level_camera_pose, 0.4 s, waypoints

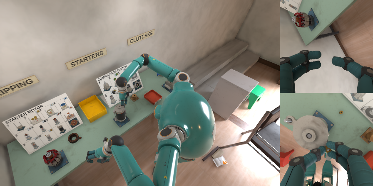R -125 893 714, 0 100 0, 17 0 99, 1, tips 0 -9 145, 12 8 146, -12 9 146. L -253 845 268, -60 79 -9, 80 60 0, 20, tips 0 19 130, 12 -18 131, -12 -18 131. Base. Camera 1087, 0 73 68, 100 0 0
R469723428500600500517500599001t500500500i500500500m500500500 L437711317440579491580560500020t500500500i500500500m500500500 B500500500

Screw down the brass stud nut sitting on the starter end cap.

R468723429500600500586500551000t500516492i500488495m500489495 Li500499500
